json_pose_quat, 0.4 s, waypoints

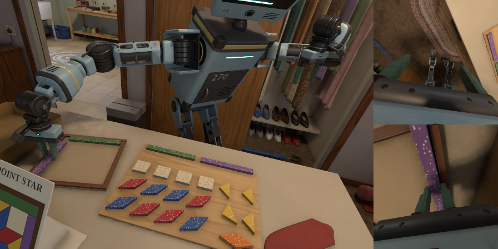R 120 -813 811, -2 1 -100, -53 -85 0, 23. L 406 149 1112, 0 0 -100, 0 -100 0, 110. Base. Camera 859 -741 1362, -69 49 -53, 52 85 11
{"right": {"position": [0.120, -0.813, 0.811], "rotation": [0.004, -0.961, 0.278, 0.011], "gripper": 0.023}, "left": {"position": [0.406, 0.149, 1.112], "rotation": [0.002, 1.000, 0.000, 0.001], "gripper": 0.110}, "base": [0.000, 0.000, 0.000]}

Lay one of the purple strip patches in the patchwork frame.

{"right": {"position": [0.118, -0.813, 0.826], "rotation": [0.004, -0.960, 0.278, 0.016], "gripper": 0.020}}
